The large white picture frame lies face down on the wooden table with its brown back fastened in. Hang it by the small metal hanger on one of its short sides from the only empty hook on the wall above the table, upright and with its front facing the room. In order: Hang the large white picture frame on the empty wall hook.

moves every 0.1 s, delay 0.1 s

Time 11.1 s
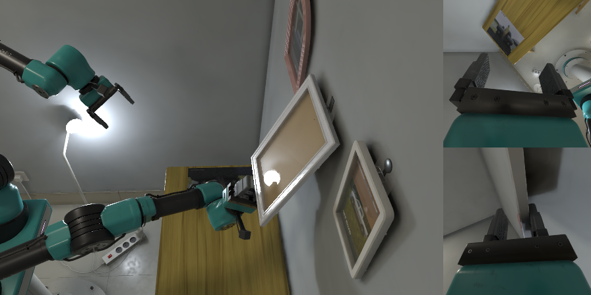C547 R520689398545411491589545503041 L420681459557581488430540442094

R508503501495498506523
R510504501495498508500
R511503502495497509517
R513503502495497510500
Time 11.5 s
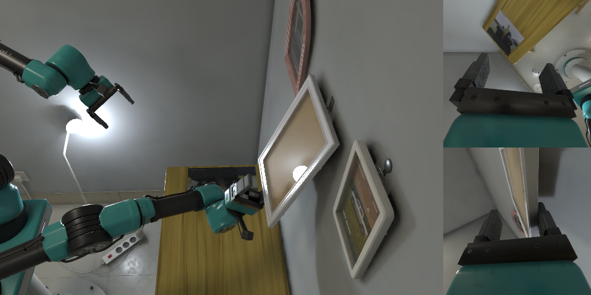C547 R524690399554416499584554502069 L420681459557581488430540442094

R514502501495497511515
R515502501495496512500
R517501501495495511509
R519501502495495512500
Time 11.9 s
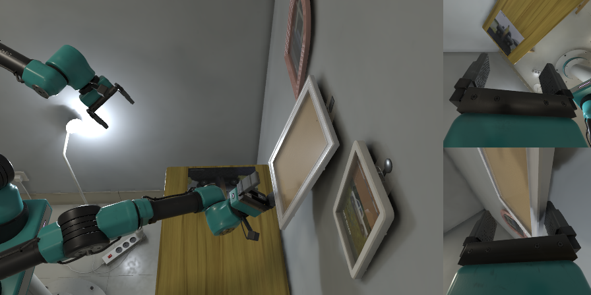C547 R531691399567426508574567502093 L420681459557581488430540442094

R520502501495496512500
R520502500495496511500
R521503500496495510500
R519502501496496509500
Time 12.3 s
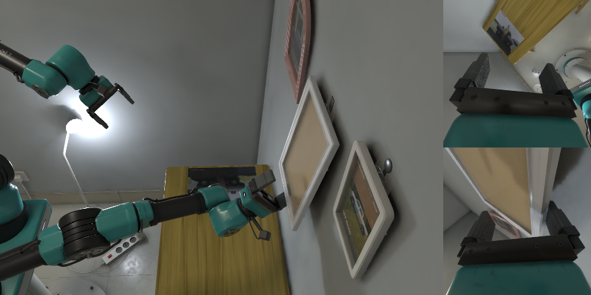C547 R540691400577439518562578502094 L420681459557581488430540442094

R517502501497496509500
R514501500498496508500
R510502500498498505500
R504504500
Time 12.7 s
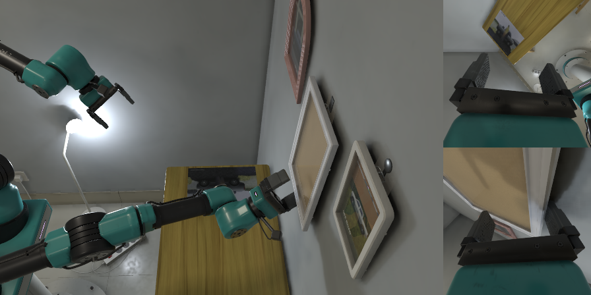C547 R546692400582448524553585502094 L420681459557581488430540442094

R499508501
R496511499
R490515500
R481519500
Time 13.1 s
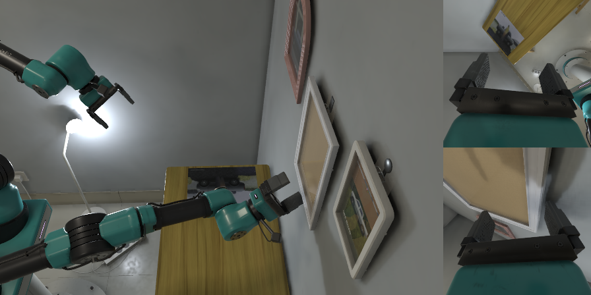C547 R546696400583450525552586501094 L420681459557581488430540442094

R472518499500499500500
R465516499
R458512499
R453508499
